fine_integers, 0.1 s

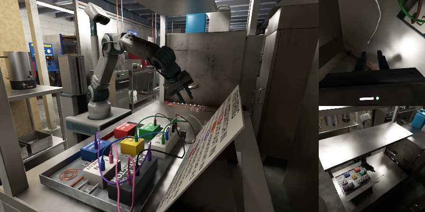R 675 -108 178, 28 57 -78, -73 -40 -55, 28. Base. Camera 865 -839 356, -39 88 -28, 91 41 1
67465,-10779,17805,-21805,11337,189,2772,0,0,0

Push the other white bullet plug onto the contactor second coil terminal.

69081,-7716,16858,-20735,12488,1757,2772,0,0,-2
